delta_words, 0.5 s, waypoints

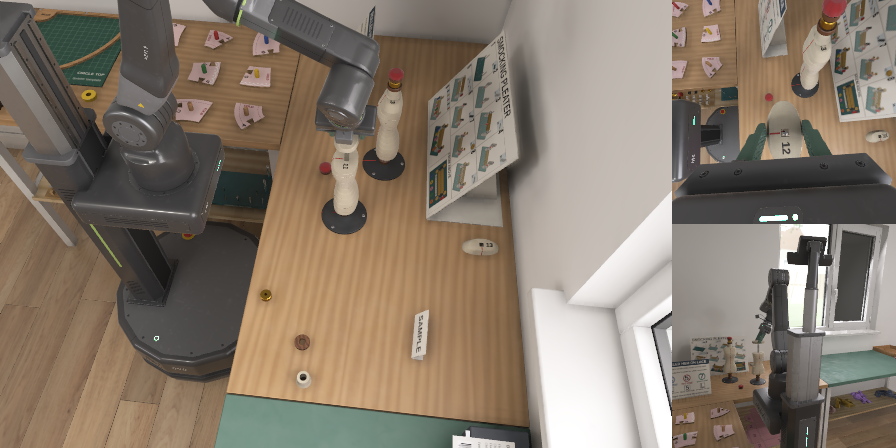R 33 792 735, 5 88 47, 99 0 -12, 51. Base. Camera 1096, 1 84 54, 100 -1 0

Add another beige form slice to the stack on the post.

R down 55 tipaway 0 close 11 B500500500
